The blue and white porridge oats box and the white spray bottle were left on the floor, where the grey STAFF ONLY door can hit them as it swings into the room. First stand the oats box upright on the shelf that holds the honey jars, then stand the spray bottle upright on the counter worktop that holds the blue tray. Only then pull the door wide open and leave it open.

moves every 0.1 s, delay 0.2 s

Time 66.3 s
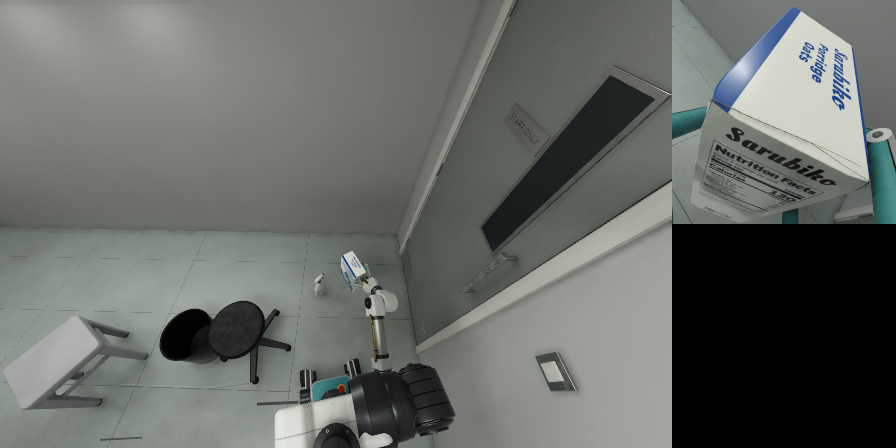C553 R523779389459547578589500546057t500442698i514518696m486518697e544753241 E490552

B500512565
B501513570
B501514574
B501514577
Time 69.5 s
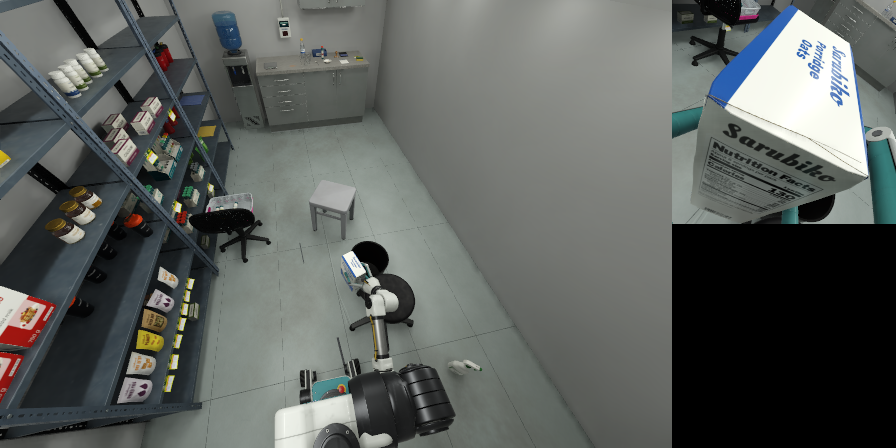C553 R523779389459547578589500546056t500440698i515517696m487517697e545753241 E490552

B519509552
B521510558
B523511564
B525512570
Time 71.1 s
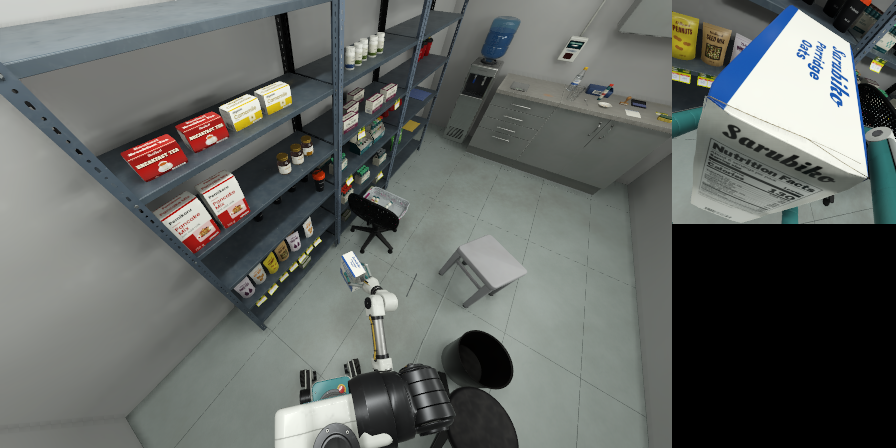C553 R523779389459547578589500546056t500440698i515517696m487517697e545753241 E490552

B523511565
B522510560
B520509554
B517508548
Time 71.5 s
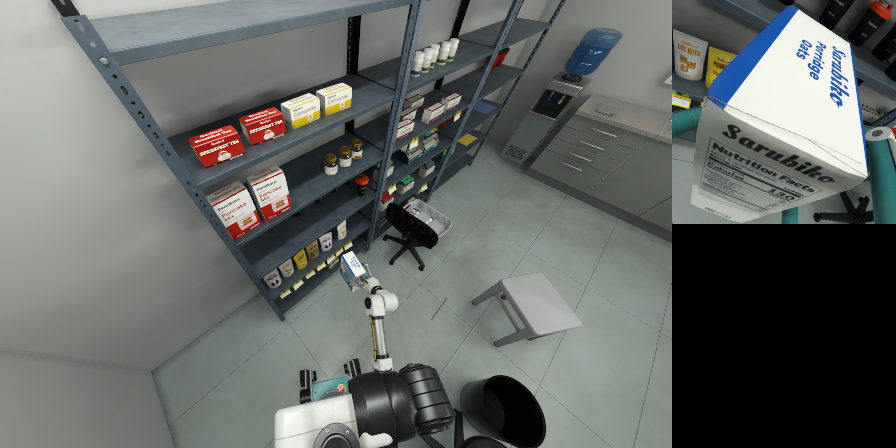C553 R524779389459547578589500546056t500440698i515517696m487517697e545753241 E490552

B514507541
B512505533
B510504526
B507503518
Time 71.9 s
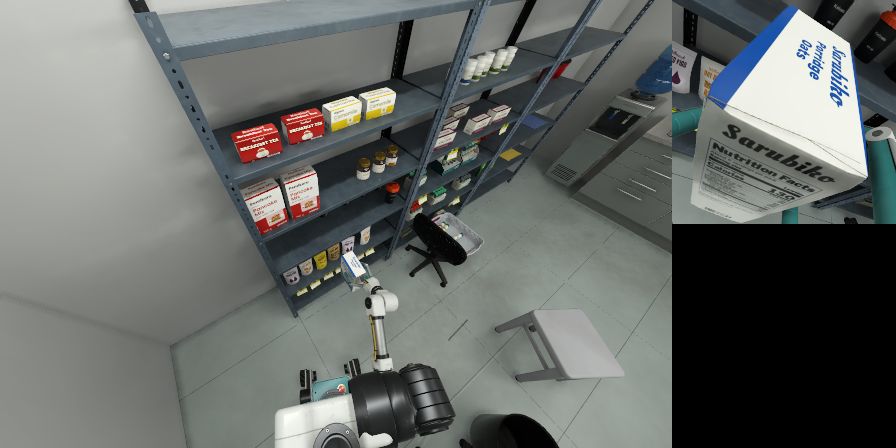C553 R524779389459547578589500546056t500440698i515517696m487517697e546753241 E490552

B503502510
hold
hold
hold
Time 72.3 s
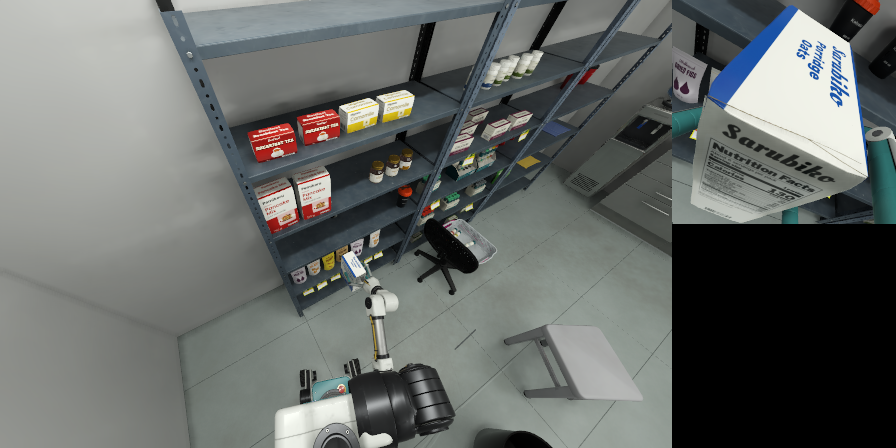C553 R524779389459547578589500546056t500440698i515517696m487517697e546753241 E490552

hold
hold
R501490499
R503482501
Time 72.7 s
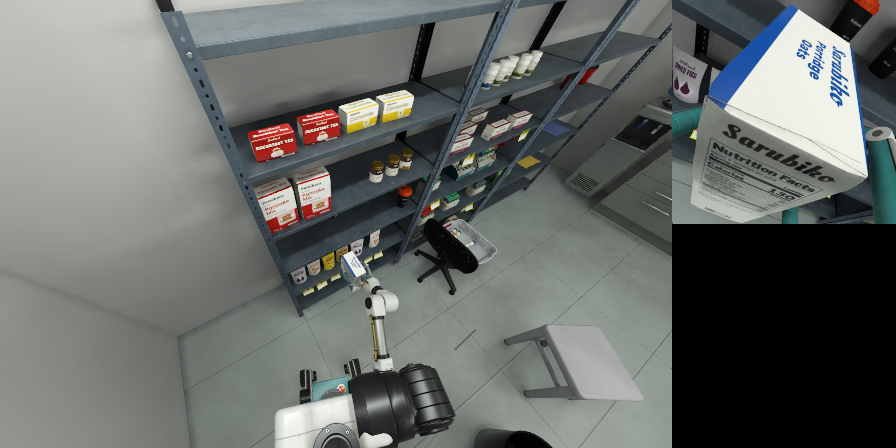C553 R524779389459547578589500546056t500440698i515517696m487517697e546753241 E490552

R506469503
R507459505
R510447507
R512439508500499500500
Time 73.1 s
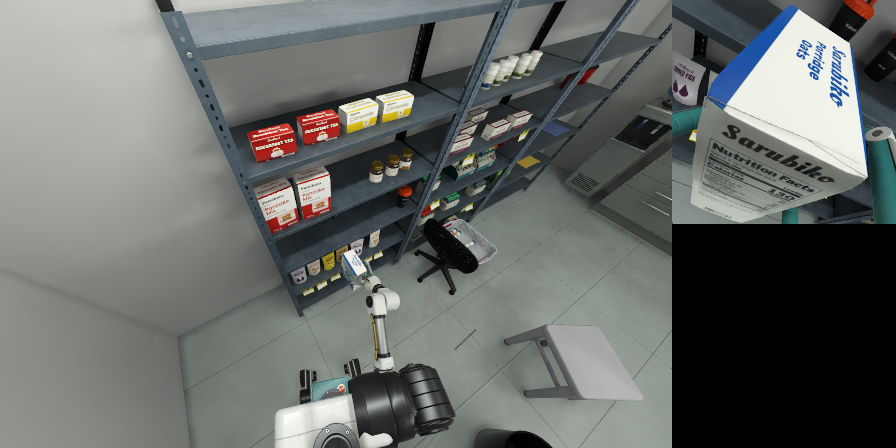C553 R526773390459547578589500546056t500440698i515517696m487517697e546753243 E490552

R513434509
R513431509500499501500
R513430510500499501500
R513430509
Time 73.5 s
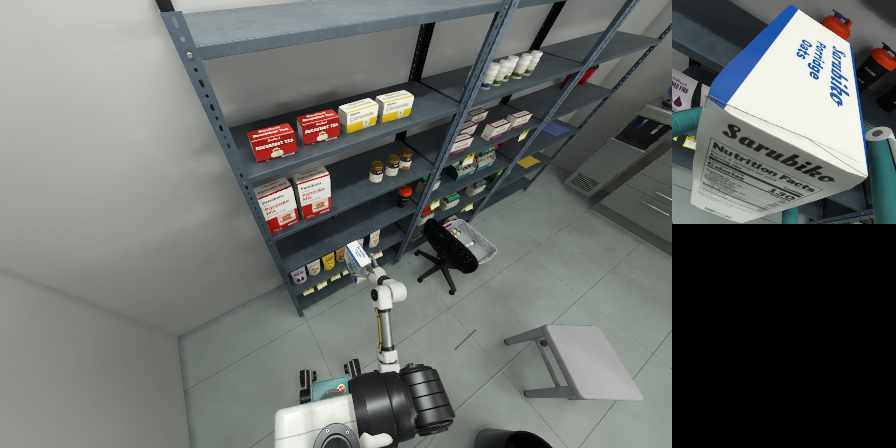C553 R530754394459547578588500547056t500440698i515517696m487517697e550753252 E490552

R514430509
R514430509500499500500
R513430509
R514430509
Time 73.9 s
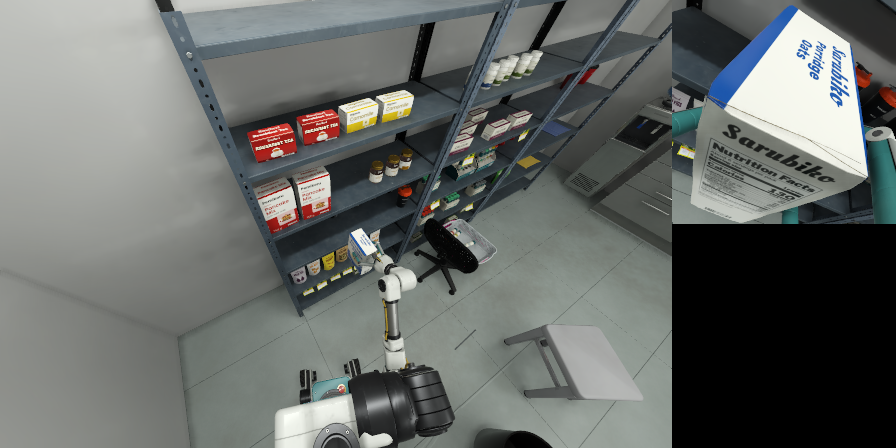C553 R534733397458547578588500548056t500440698i515517696m487517697e556751266 E490552

R514430509500499501500
R514430509
R513430509500499501500
R513430509
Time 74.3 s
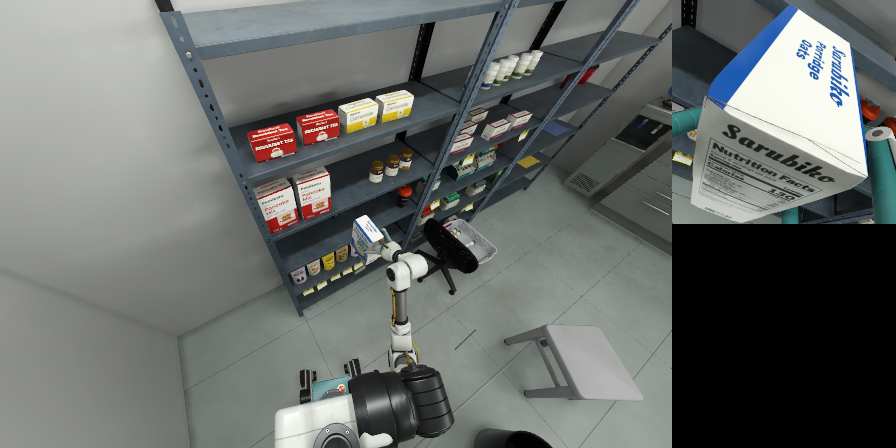C553 R538712400457547577587500549056t500440698i515517696m487517697e562745283 E490552

R513430509
R514430509500499500500
R513430510
R512430511e533452545
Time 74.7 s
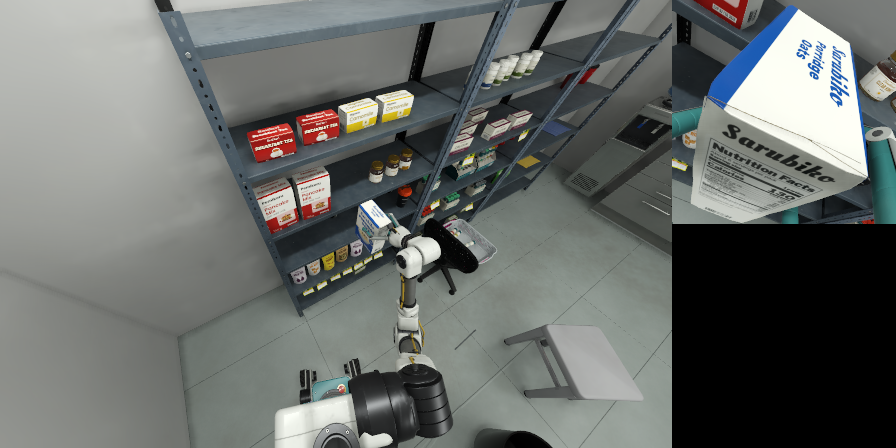C553 R542691404457547577587500549056t500440698i515517696m487517697e568735300 E490552

R507433518e531450542
R502438526
R491450537500499501500
R482462546
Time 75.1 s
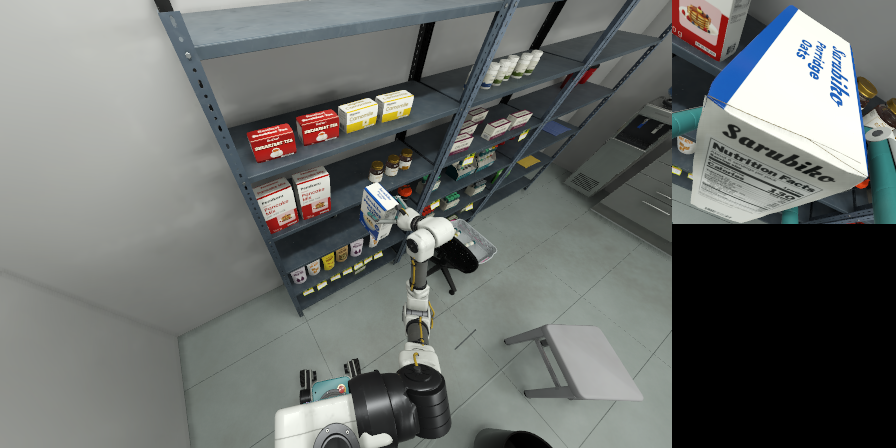C553 R545674409456547576587500550056t500440698i515517696m487517697e574724312 E490552

R473476552
R469486555
R466493556
R465496557
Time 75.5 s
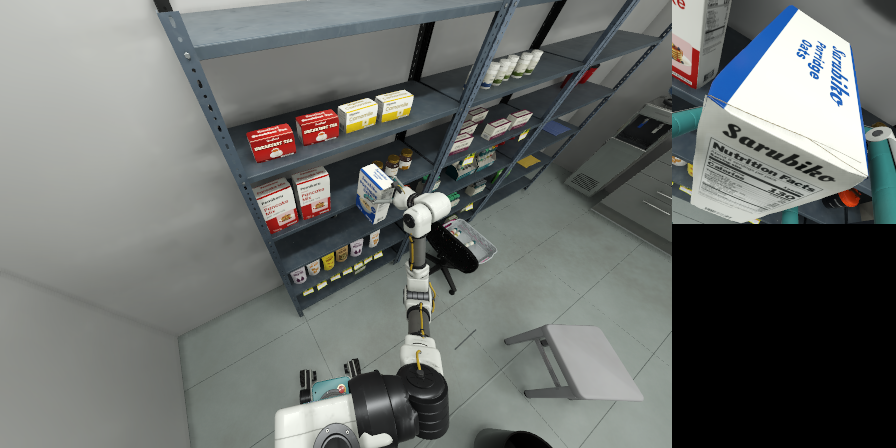C553 R539663423455548576586500551056t500440698i515517696m487517697e574710323 E490552

R464497557
R465497556
R467497552
R470497547
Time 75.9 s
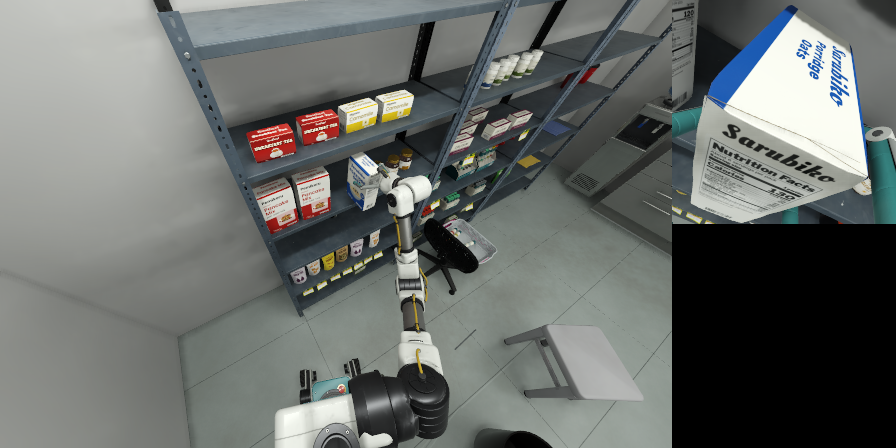C553 R528662444455548575586501551056t500440698i515517696m487517697e564700332 E490552

R474497539
R478497532
R483497524
R487497518
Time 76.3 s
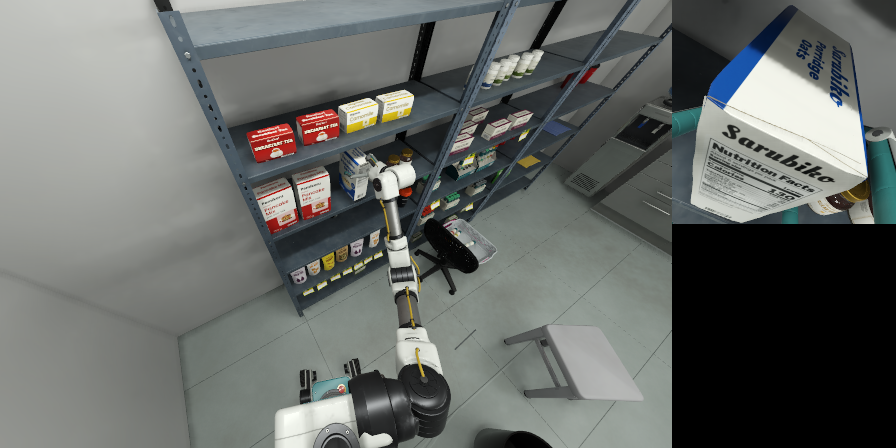C553 R520663458455548576586500551056t500440698i515517696m487517697e557692337 E490552

R491496510
hold
hold
hold
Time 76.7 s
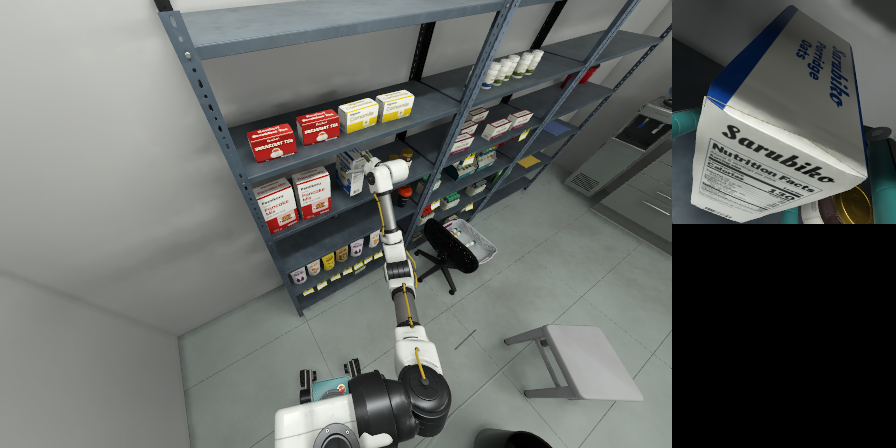C553 R516663463455547576586500551056t500440698i515517696m487517697e554688338 E490552

R499496497
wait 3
R499495496
R498494495
hold
R498494496
